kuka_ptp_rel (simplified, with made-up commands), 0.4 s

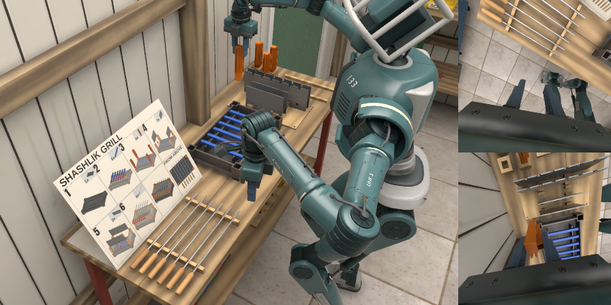R joints 102 45 -88 84 -83 102 -36, 518 -265 253, 0 0 -100, -97 25 0, 30. L joints 114 88 -97 128 101 -103 42, 312 362 222, 0 0 -100, 2 -100 0, 37. Torso joints 354. Base. Camera 161 1125 1041, 20 -72 -67, -96 -28 0

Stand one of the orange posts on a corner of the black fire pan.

R: PTP_REL {A1 -4.76, A2 -3.30, A3 -1.76, A4 3.30, A5 -2.40, A6 -5.95, A7 5.48}
R: GRIP(0.0)
